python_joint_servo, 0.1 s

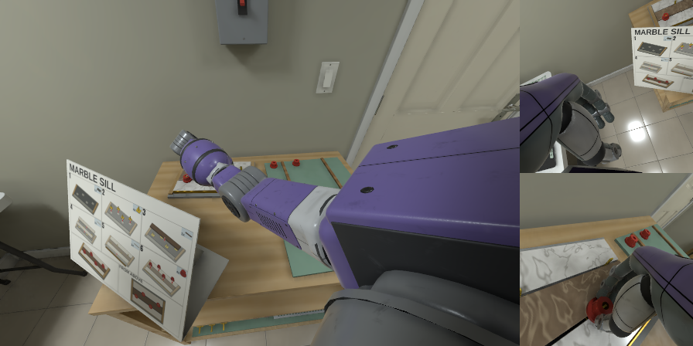R joints 76 9 -4 40 -28 -100 97, 597 -368 45, 0 0 -100, -27 -96 0, 17, tips 12 29 124, 24 62 125, 6 61 125, -10 43 56. L joints 142 17 -62 13 67 -115 -32, 558 293 503, -37 21 -91, -79 44 42, 30, tips 15 -24 125, 23 -69 125, 6 -69 125, -10 -40 66. Torso joints 460. Base. Head -49 41. Camera 129 -62 534, 50 -56 -66, -75 -66 0
right.servo_j([1.333, 0.156, -0.077, 0.706, -0.488, -1.749, 1.694])
right.gripper.move(0.017)
right.move_thumb(0.012, 0.029, 0.124)
right.move_index(0.024, 0.062, 0.125)
right.move_middle(0.006, 0.061, 0.125)
right.move_ring(-0.010, 0.043, 0.056)
left.servo_j([2.478, 0.298, -1.085, 0.235, 1.175, -2.013, -0.550])
left.gripper.move(0.030)
left.move_thumb(0.015, -0.024, 0.125)
left.move_index(0.023, -0.069, 0.125)
left.move_middle(0.006, -0.069, 0.125)
left.move_ring(-0.010, -0.040, 0.066)
torso.move(0.460)
base.move(0.000, 0.000, 0.000)
head.move(-0.847, 0.721)

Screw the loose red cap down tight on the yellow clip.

right.servo_j([1.210, 0.198, -0.111, 0.944, -0.430, -1.727, 1.473])
right.gripper.move(0.019)
right.move_thumb(0.012, 0.028, 0.124)
right.move_middle(0.007, 0.062, 0.125)
left.servo_j([2.473, 0.309, -1.081, 0.263, 1.179, -2.020, -0.535])
left.move_middle(0.006, -0.069, 0.126)
head.move(-0.845, 0.721)
